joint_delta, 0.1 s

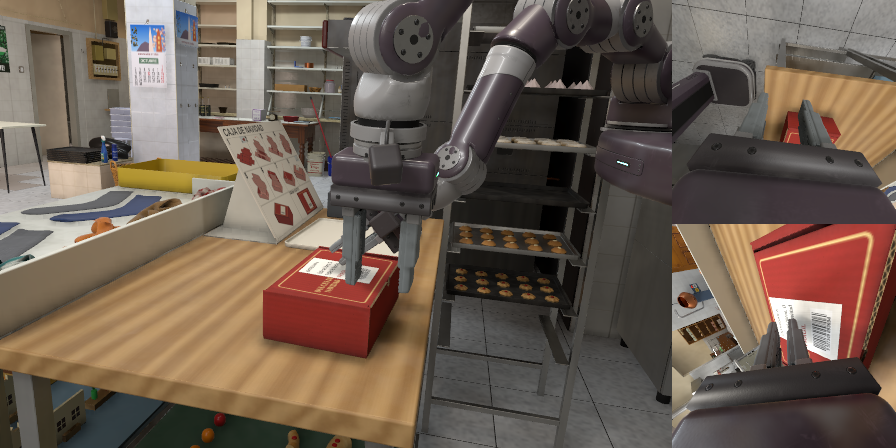R joints -46 63 19 69 79 -35 -130, 552 137 105, 74 -4 -67, -67 3 -75, 14. L joints 31 43 14 84 6 41 -129, 453 411 174, 0 -8 -100, 100 -5 1, 43. Torso joints 811. Base. Camera 387 893 347, 22 -94 -25, -97 -24 4

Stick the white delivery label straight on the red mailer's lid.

R501518499486494500505500 L501499500501500500499500 B500500500
